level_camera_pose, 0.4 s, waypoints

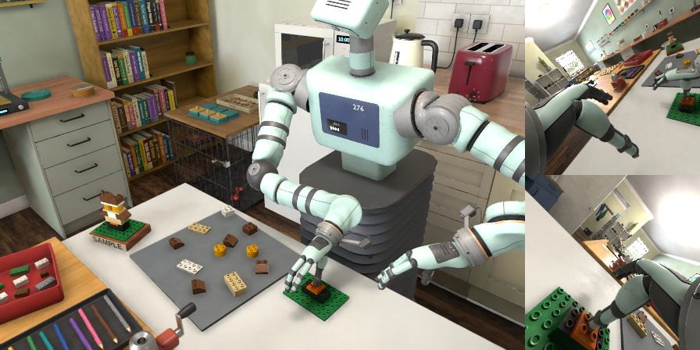R 66 674 708, -32 89 -33, -63 -46 -63, 81, tips 12 -8 104, 17 89 104, 4 89 105. L 233 538 569, -35 91 20, 92 30 26, 81, tips 13 10 103, 18 -89 104, 3 -90 105. Base. Camera 739, -2 48 88, 100 5 0
R517668427468589467437454437081t500500500i500500500m500500500 L558634392465591520592530526081t500500500i500500500m500500500 B500500500

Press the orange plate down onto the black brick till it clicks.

R516668427466588466438452438081t501495498 L558635392465591520592529527081
